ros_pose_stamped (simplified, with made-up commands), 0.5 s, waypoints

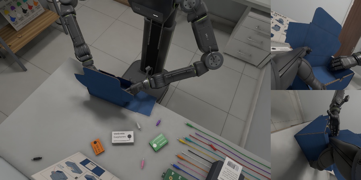R 546 -96 830, 57 8 -82, -11 99 2, 28, tips 13 22 104, 18 63 105, 3 62 105, -11 59 102, -23 61 92. L 491 70 881, 13 -91 -39, -97 -5 -22, 81, tips 14 32 89, 18 -110 90, 4 -111 91, -11 -111 88, -26 -107 67. Base. Camera 921 375 1740, -44 -23 -86, -51 86 3
right_pose: {position: {x: 0.5462, y: -0.0964, z: 0.8300}, orientation: {x: -0.047, y: 0.953, z: 0.028, w: 0.299}}
right_gripper: {position: 0.0280}
right_thumb: {thumb_x: 0.0127, thumb_y: 0.0223, thumb_z: 0.1036}
right_index: {index_x: 0.0175, index_y: 0.0634, index_z: 0.1053}
right_middle: {middle_x: 0.0034, middle_y: 0.0624, middle_z: 0.1046}
right_ring: {ring_x: -0.0106, ring_y: 0.0595, ring_z: 0.1024}
right_little: {little_x: -0.0234, little_y: 0.0606, little_z: 0.0920}
left_pose: {position: {x: 0.4908, y: 0.0699, z: 0.8809}, orientation: {x: 0.560, y: -0.617, z: 0.458, w: 0.309}}
left_gripper: {position: 0.0806}
left_thumb: {thumb_x: 0.0135, thumb_y: 0.0316, thumb_z: 0.0885}
left_index: {index_x: 0.0176, index_y: -0.1100, index_z: 0.0897}
left_middle: {middle_x: 0.0037, middle_y: -0.1106, middle_z: 0.0906}
left_ring: {ring_x: -0.0108, ring_y: -0.1112, ring_z: 0.0877}
left_little: {little_x: -0.0263, little_y: -0.1073, little_z: 0.0666}
base: {forward: 0.0000, left: 0.0000, turn_left: 0.000}

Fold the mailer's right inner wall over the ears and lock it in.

right_pose: {position: {x: 0.5483, y: -0.0975, z: 0.8331}, orientation: {x: -0.049, y: 0.953, z: 0.027, w: 0.298}}
right_gripper: {position: 0.0079}
right_thumb: {thumb_x: 0.0136, thumb_y: 0.0344, thumb_z: 0.1006}
right_index: {index_x: 0.0177, index_y: 0.0512, index_z: 0.1031}
right_middle: {middle_x: 0.0034, middle_y: 0.0549, middle_z: 0.1038}
right_ring: {ring_x: -0.0106, ring_y: 0.0549, ring_z: 0.1016}
right_little: {little_x: -0.0234, little_y: 0.0561, little_z: 0.0920}
left_pose: {position: {x: 0.4893, y: 0.0651, z: 0.8737}, orientation: {x: 0.558, y: -0.610, z: 0.462, w: 0.321}}
left_thumb: {thumb_x: -0.0094, thumb_y: 0.0256, thumb_z: 0.0884}
left_index: {index_x: 0.0175, index_y: -0.1099, index_z: 0.0898}
left_middle: {middle_x: 0.0038, middle_y: -0.1104, middle_z: 0.0907}
left_ring: {ring_x: -0.0109, ring_y: -0.1113, ring_z: 0.0876}
left_little: {little_x: -0.0392, little_y: -0.1043, little_z: 0.0677}
base: {forward: -0.0001, left: -0.0002, turn_left: 0.000}
